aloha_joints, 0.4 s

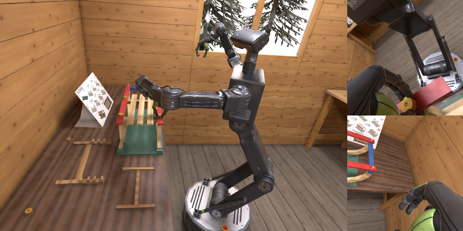R joints 85 77 -30 114 84 -114 38, 359 -403 479, 0 0 -100, 98 -18 0, 34, tips 15 22 125, 24 71 126, 6 72 126, -10 40 66, -22 39 60. L joints 90 29 -95 70 126 -100 -111, 462 141 218, 0 -1 -100, 90 43 0, 17, tips 14 -31 124, 24 -62 125, 7 -65 125, -10 -43 56, -22 -42 51. Torso joints 457. Base. Camera 65 1186 831, 25 -84 -48, -94 -32 7
[1.575, 0.498, -1.655, 1.222, 2.201, -1.738, -1.945, 0.18, 0.014, -0.031, 0.124, 0.024, -0.062, 0.125, 0.007, -0.065, 0.125, -0.010, -0.043, 0.056, -0.022, -0.042, 0.051, 1.485, 1.351, -0.519, 1.989, 1.473, -1.992, 0.663, 0.36, 0.015, 0.022, 0.125, 0.024, 0.071, 0.126, 0.006, 0.072, 0.126, -0.010, 0.040, 0.066, -0.022, 0.039, 0.060, 0.457, 0.000, 0.000, 0.000]

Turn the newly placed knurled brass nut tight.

[1.584, 0.395, -1.677, 1.151, 2.121, -1.895, -2.230, 0.02, 0.014, -0.051, 0.117, 0.022, -0.054, 0.122, 0.006, -0.052, 0.120, -0.010, -0.044, 0.056, -0.022, -0.042, 0.051, 1.480, 1.355, -0.520, 1.993, 1.474, -1.987, 0.665, 0.36, 0.015, 0.022, 0.125, 0.024, 0.072, 0.126, 0.006, 0.071, 0.126, -0.010, 0.040, 0.066, -0.021, 0.039, 0.059, 0.459, 0.000, 0.000, 0.000]
